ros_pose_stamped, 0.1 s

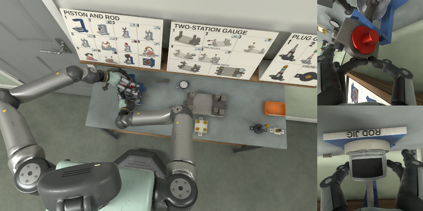R 561 60 57, 87 0 -50, 0 100 0, 77, tips 0 -52 145, 23 78 145, 0 43 145, -23 77 145. L 599 56 215, 34 -63 -70, 79 60 -15, 7, tips 0 13 128, 23 -82 143, 0 -12 131, -23 -83 142. Base. Camera 156 -157 1307, 27 3 -96, 12 -99 0
right_pose: {position: {x: 0.5609, y: 0.0598, z: 0.0565}, orientation: {x: 0.000, y: 0.865, z: -0.003, w: 0.502}}
right_gripper: {position: 0.0771}
right_thumb: {thumb_x: 0.0000, thumb_y: -0.0520, thumb_z: 0.1448}
right_index: {index_x: 0.0230, index_y: 0.0778, index_z: 0.1453}
right_middle: {middle_x: 0.0000, middle_y: 0.0428, middle_z: 0.1451}
right_ring: {ring_x: -0.0230, ring_y: 0.0773, ring_z: 0.1452}
left_pose: {position: {x: 0.5993, y: 0.0560, z: 0.2150}, orientation: {x: 0.384, y: 0.839, z: -0.232, w: 0.309}}
left_gripper: {position: 0.0071}
left_thumb: {thumb_x: 0.0000, thumb_y: 0.0132, thumb_z: 0.1285}
left_index: {index_x: 0.0230, index_y: -0.0824, index_z: 0.1428}
left_middle: {middle_x: 0.0000, middle_y: -0.0116, middle_z: 0.1311}
left_ring: {ring_x: -0.0230, ring_y: -0.0826, ring_z: 0.1424}
base: {forward: 0.0000, left: 0.0000, turn_left: 0.000}

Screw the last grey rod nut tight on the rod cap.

right_pose: {position: {x: 0.5608, y: 0.0595, z: 0.0566}, orientation: {x: 0.000, y: 0.865, z: -0.002, w: 0.502}}
right_gripper: {position: 0.0619}
right_thumb: {thumb_x: 0.0000, thumb_y: -0.0370, thumb_z: 0.1438}
right_index: {index_x: 0.0230, index_y: 0.0784, index_z: 0.1450}
right_middle: {middle_x: 0.0000, middle_y: 0.0227, middle_z: 0.1415}
right_ring: {ring_x: -0.0230, ring_y: 0.0780, ring_z: 0.1453}
left_pose: {position: {x: 0.6000, y: 0.0554, z: 0.2149}, orientation: {x: 0.383, y: 0.839, z: -0.232, w: 0.309}}
left_gripper: {position: 0.0000}
left_thumb: {thumb_x: 0.0000, thumb_y: 0.0077, thumb_z: 0.1255}
left_index: {index_x: 0.0230, index_y: -0.0815, index_z: 0.1435}
left_middle: {middle_x: 0.0000, middle_y: -0.0016, middle_z: 0.1251}
left_ring: {ring_x: -0.0230, ring_y: -0.0818, ring_z: 0.1427}
